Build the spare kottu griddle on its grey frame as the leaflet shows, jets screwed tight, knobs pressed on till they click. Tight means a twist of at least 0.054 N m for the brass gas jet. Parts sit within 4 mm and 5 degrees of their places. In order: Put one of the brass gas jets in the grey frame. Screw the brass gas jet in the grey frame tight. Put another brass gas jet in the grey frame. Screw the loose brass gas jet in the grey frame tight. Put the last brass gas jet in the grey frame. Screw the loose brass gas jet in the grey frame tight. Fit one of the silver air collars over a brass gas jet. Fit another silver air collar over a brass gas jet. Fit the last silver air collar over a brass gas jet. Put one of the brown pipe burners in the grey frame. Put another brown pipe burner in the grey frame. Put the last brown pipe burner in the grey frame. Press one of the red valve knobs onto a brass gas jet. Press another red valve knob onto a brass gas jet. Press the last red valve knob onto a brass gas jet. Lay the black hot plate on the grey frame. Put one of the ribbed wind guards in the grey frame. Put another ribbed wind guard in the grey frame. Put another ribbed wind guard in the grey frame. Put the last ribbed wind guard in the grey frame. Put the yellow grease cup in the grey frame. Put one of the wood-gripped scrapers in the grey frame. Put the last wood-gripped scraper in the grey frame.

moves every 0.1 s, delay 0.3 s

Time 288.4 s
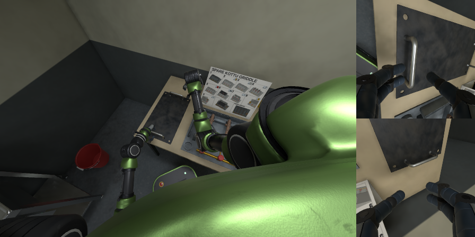C561 R519665402480584549411463527036t500473646i512526646m488526647e535645305 L457685326518587546533450580036t500527645i512474647m488474647e446650200

R478511516469480474500
R479510514472484479500
R482509512478486484500
R484510510488480490500
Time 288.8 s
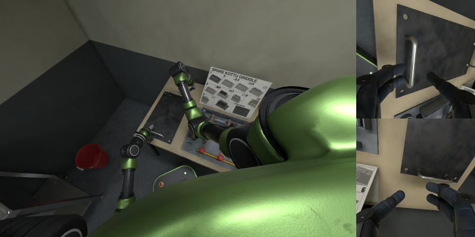C561 R513669407503598517400503499036t500473646i512526646m488526647e524633322 L457685326519587546532450581036t500527645i512474647m488474647e446650200

R483512510497469495500
R481514511503459498500
R480515512506454499500
R479518512507452500500
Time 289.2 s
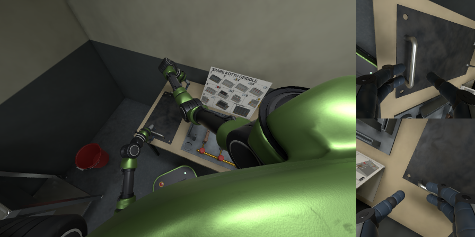C561 R507672411521598496405519476036t500473646i512526646m488526647e516622330 L458685326519587546532450581036t500527645i512474647m488474647e446650199

R480520513507451501500
R482521512506456502500 L500500500
R487519509505463503500
R493514505504475503500
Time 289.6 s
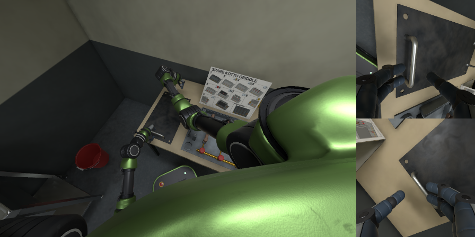C561 R500678416520597512430523432036t500473646i512526646m488526647e518632320 L458685326519587546532450580036t500527645i512474647m488474647e446650200

R497508501
hold
hold
hold
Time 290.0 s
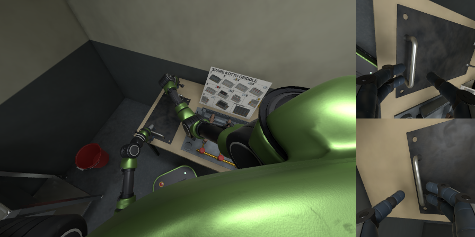C561 R495684420511597523462525411036t500473646i512526646m488526647e522638314 L457685326519587546532450580036t500527645i512474647m488474647e446650200

hold
hold
L501499499
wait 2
L501500500
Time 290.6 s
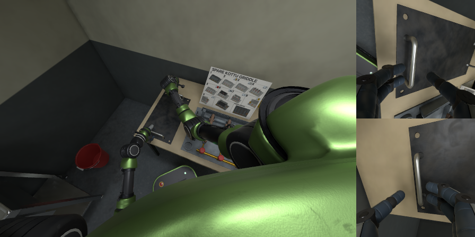C561 R495685420510597524464526411036t500473646i512526646m488526647e523638314 L458685326519587546532450580036t500527645i512474647m488474647e446650200

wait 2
R501501499 L501500500
R503508501 L502507503
R504516503500499500500 L504514506501500501500
R505523505 L505521510
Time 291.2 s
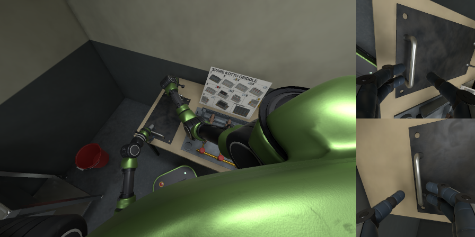C561 R495685420510597524463526411036t500473646i512526646m488526647e523638314 L458686326519587546532450580036t500527645i512474647m488474647e446650200

R504526506t500504500i500496500m500495500 L506523511t500496500i500505500m500505500
R504526506t500505500m500494500 L506523511t500495500i500506500
R503523505501500500500t500505500i500495500m500494500 L505520510m500505500
R502515502t500505500i500495500m500494500 L503514507t500495500i500506500m500505500
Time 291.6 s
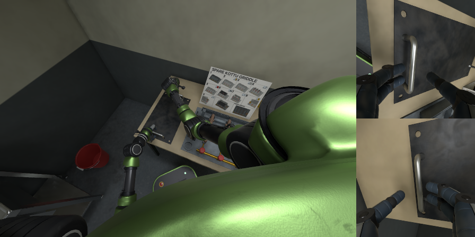C561 R496691421510597524464526410035t500473646i512525646m488525647e523637315 L459692329518587547533450580035t500527645i512475647m488475647e445651203

R501507500t500505500i500496500m500494500 Lt500495500i500506500m500505500
Rt500505500i500495500m500494500 Li500506500m500505500
Rt500505500i500495500m500494500 Lt500496500i500506500m500505500
Rt500505500m500494500 Lt500496500i500506500m500505500
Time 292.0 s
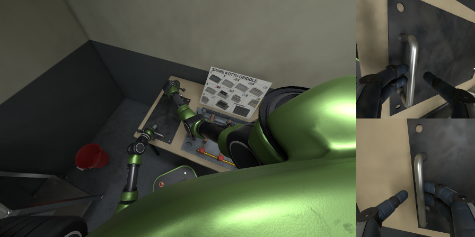C561 R497698423510597524464526410022t500480646i512520646m488518647e523636316 L460697332518587547533450580022t500520645i512482647m488481647e445652206

Rt500505500i500495500m500494500 Lt500496500i500506500m500506500
Rt500505500i500495500m500494499 Lt500495500i500506500m500506500
Rt500505500i500495500m500494499 Lt500496500i500506499m500506499
Rt500505500i500495500m500499499 Lt500495500i500501499m500506499
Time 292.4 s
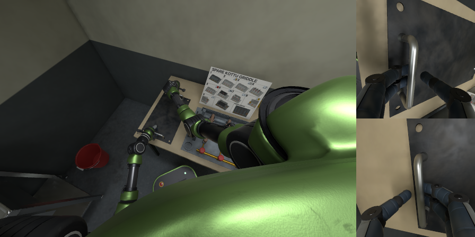C561 R497698423510596524464526410010t500486646i512515646m488511647e523636316 L460697332518587547533450580011t500516645i512489647m488487647e445652206

Rt500505500i500495500 Lt500495500m500501500
Rt500505500i500495500 Lt500495500
Rt500503499i500498499m500497499 Lt500495500
Rt500511494i500491496m500489496 Lt500497498i500504498m500505498
